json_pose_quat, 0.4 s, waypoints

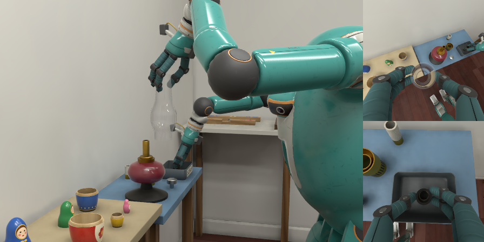R 483 -340 45, 41 -3 -91, -5 -100 1, 24, tips 0 -22 145, 12 20 146, -12 20 147. L 460 116 371, 45 -29 -84, -54 -84 0, 34, tips 0 26 145, 12 -24 146, -12 -26 146. Base. Camera 286 1242 441, 11 -98 -15, -99 -11 0
{"right": {"position": [0.483, -0.340, 0.045], "rotation": [0.011, 0.978, -0.023, 0.208], "gripper": 0.024, "thumb": [0.000, -0.022, 0.145], "index": [0.012, 0.020, 0.146], "middle": [-0.012, 0.020, 0.147]}, "left": {"position": [0.460, 0.116, 0.371], "rotation": [0.081, 0.922, -0.267, 0.270], "gripper": 0.034, "thumb": [0.000, 0.026, 0.145], "index": [0.012, -0.024, 0.146], "middle": [-0.012, -0.026, 0.146]}, "base": [0.000, 0.000, 0.000]}

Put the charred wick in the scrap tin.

{"right": {"position": [0.487, -0.338, 0.081], "rotation": [0.010, 0.977, -0.023, 0.212], "gripper": 0.036, "thumb": [0.000, -0.028, 0.145], "index": [0.012, 0.027, 0.146], "middle": [-0.012, 0.027, 0.147]}, "left": {"position": [0.460, 0.116, 0.372], "gripper": 0.020, "thumb": [0.000, 0.007, 0.139], "index": [0.012, -0.010, 0.142], "middle": [-0.012, -0.010, 0.142]}}
